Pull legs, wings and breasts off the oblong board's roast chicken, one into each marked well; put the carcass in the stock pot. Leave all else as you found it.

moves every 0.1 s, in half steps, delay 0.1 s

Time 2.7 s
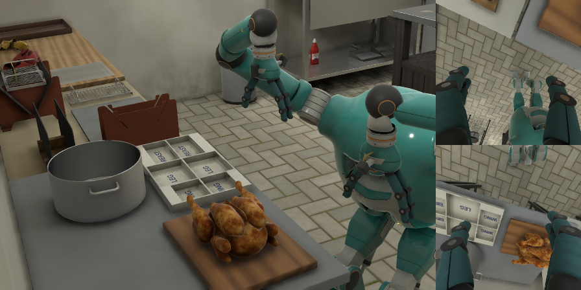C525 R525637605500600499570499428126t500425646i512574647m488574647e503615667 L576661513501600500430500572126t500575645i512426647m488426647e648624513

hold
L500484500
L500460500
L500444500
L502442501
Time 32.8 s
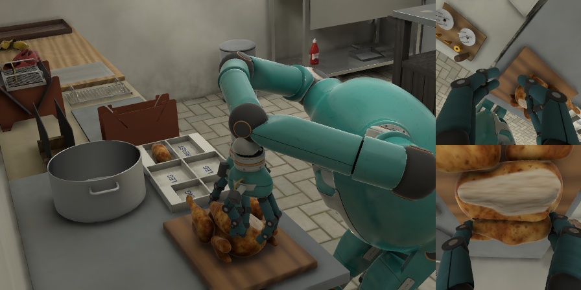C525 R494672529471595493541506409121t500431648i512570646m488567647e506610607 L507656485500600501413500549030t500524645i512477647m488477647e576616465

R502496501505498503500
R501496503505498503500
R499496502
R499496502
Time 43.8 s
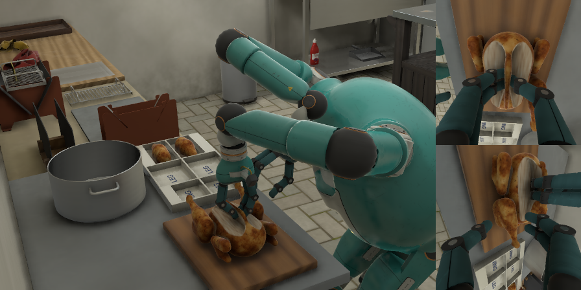C525 R518669551445579472429438465055t500464645i512536646m488536647e504598621 L500673529501600499410500456000t500505644i512492646m488492646e551611475

R474538488
R480528490
R487518494
R491510496
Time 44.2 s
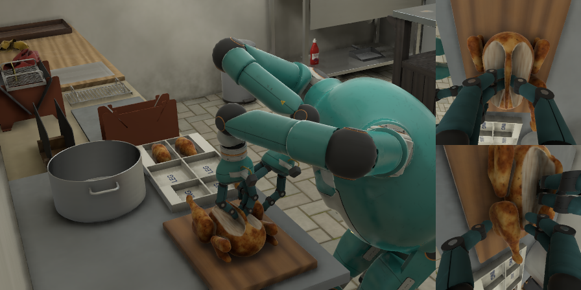C525 R512677549445579474430439464055t500464645i512536646m488536647e501603619 L500673529501600499410500456000t500505644i512492646m488492646e551611475

Li500525486
hold
hold
Rt500508500i500492500m500491500
Rt500511500i500488500m500488500
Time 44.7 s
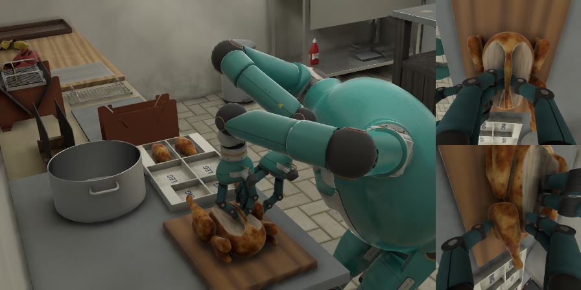C525 R511678548445579473430439464055t500464645i512536646m488536647e501604619 L500673529501600499410500456000t500505644i512492646m488492646e551611475

Rt500504501i500488500m500488500
Rt500497500i500488500m500487500
R498500499t500506498i500497499m500495498
Rt500521494i500491497m500489496
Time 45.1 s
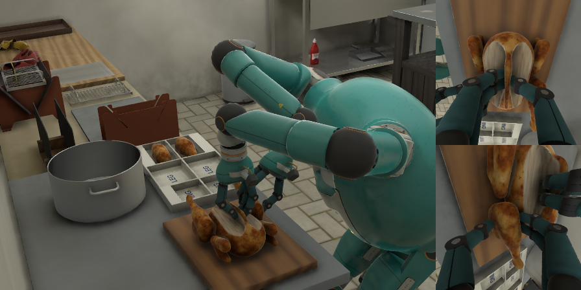C525 R511678548445579473430439464041t500466646i512524647m488525648e501604619 L500673529501600499410500456000t500505644i512492646m488492646e551611475

Rt500533488i500484493m500482492
Rt500534487i500480492m500477491
R500500500498500503500t500533487i500478492m500475491
R500498500496500507500
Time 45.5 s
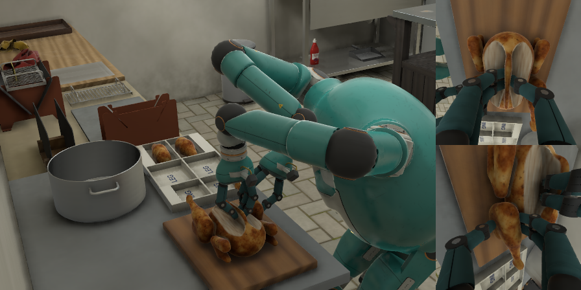C525 R512678548445579473429439464036t500471645i512522646m488525646e501605619 L500673529501600499410500456000t500505644i512492646m488492646e551611475

R502498501495500511500
R505498503492500516500 Lt500478486
R508498503490500520500
R508498503489500521500t500530488i500476490m500473489e523488475
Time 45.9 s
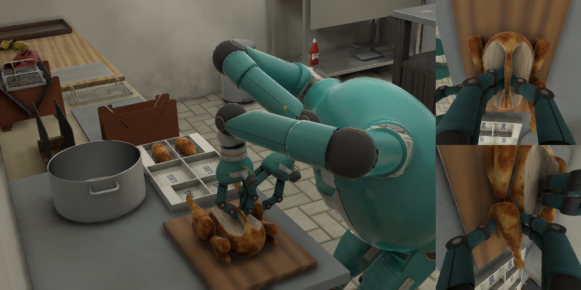C525 R512678549440575471434434466035t500472644i512523647m488526647e502604617 L500673529501600499410500456000t500505644i512492646m488492646e551611475

R507496504490500520500
R507496504492500516500i500475490m500473489
R502500501495500511500t500528489i500477491m500476491
R501500498
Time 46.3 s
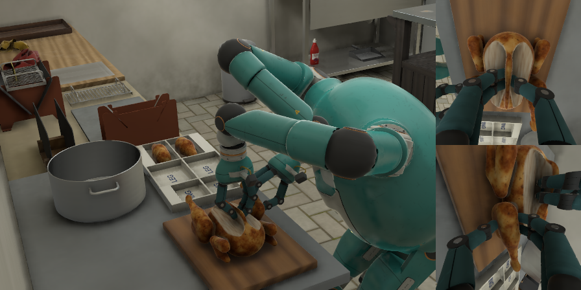C525 R513678549432565466442424471029t500475644i512520645m488522646e506602613 L500673529501600499410500456000t500506644i512493646m488492646e551611476

hold
hold
Rt500530487i500479491m500478491
R502492501
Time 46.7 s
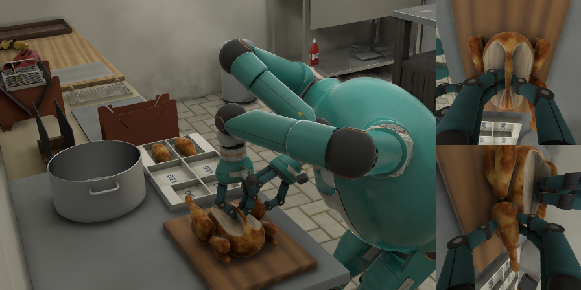C525 R513678549431563465443423471029t500474644i512519645m488521646e506603612 L500673529501600499410500456000t500506644i512493646m488493646e551611476

R507482504
R508470517502500497500
R507458538505500489500
R496452562510502478500e455494588
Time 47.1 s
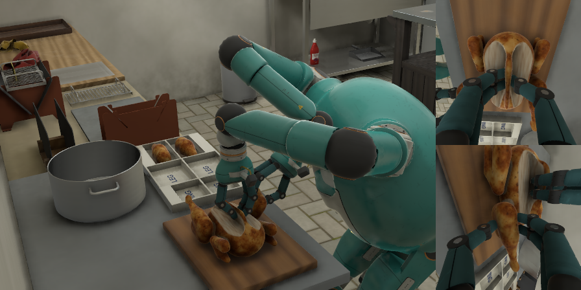C525 R515673552432565466442424470029t500474644i512519645m488521646e506600615 L500673529501600499410500456000t500506644i512493646m488493646e551611476

R476458585516502465500e437512628
R461470601518502457500e444514654
R456476609520502454500e462518663
R454482613521502452500e478530657
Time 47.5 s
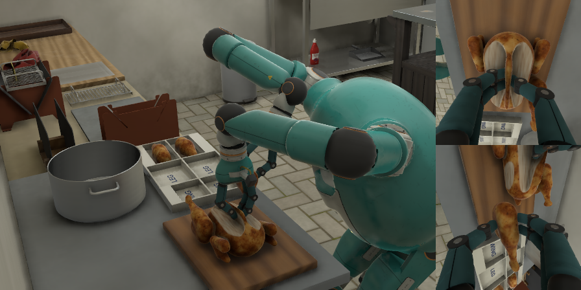C525 R510666568448581474427442465029t500474644i512519645m488521646e495600641 L500673529501600499410500456000t500506644i512493646m488493646e551611475

R452488612522502450500e489538643
R450494611522502450500e500540621
R452500612522502450500e506542601 Lt500477486i500525485
R451504613522502450500e516528586
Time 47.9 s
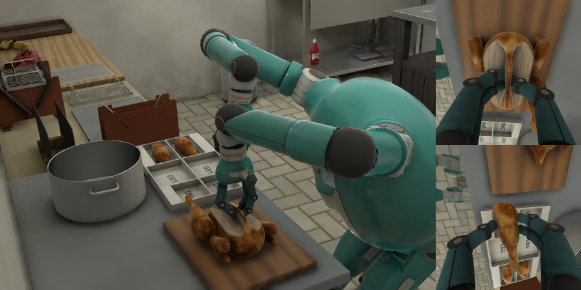C525 R499664596485598491411483459029t500474644i512519645m488521646e492608672 L500673529501600499410500456000t500506644i512493646m488493646e551611475

R451508613524502451500
R453516610523502453500
R455524604521502456500
R464528586518502464500
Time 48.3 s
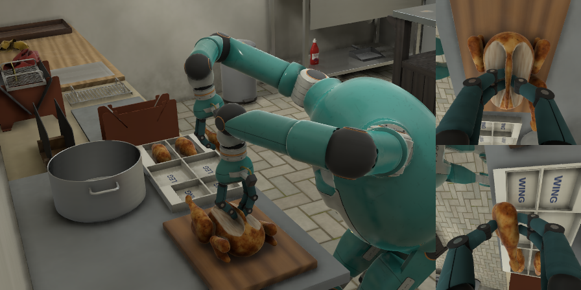C525 R490665618516599505410517460029t500474644i512519645m488521646e495615687 L500673529501600499410500456000t500506644i512493646m488493646e551611475

R476528556513502475500
R488526530509500487500
R495518511
R499510502
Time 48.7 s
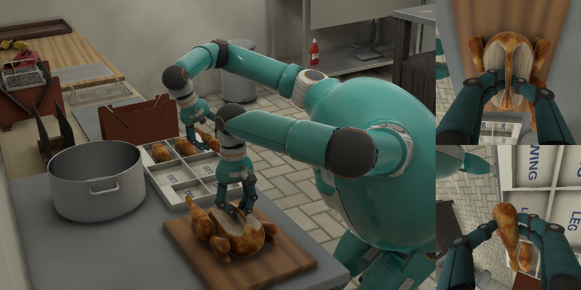C525 R484672632536592515416539463029t500474644i512519645m488521646e494621691 L500673529501600499410500456000t500506644i512493646m488493646e551611475

hold
R500500500
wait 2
R498516499502504501500e500500500
R497536498502506501500e497508498
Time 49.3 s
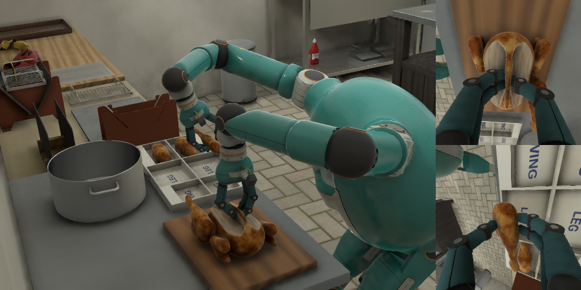C525 R484673632536592515415539463029t500474644i512519645m488521646e494622691 L500673529501600499410500456000t500506644i512493646m488493646e551611475

R497548498501504498500e494518498
R498550499e494520501
R498538499e496514500
R500524500
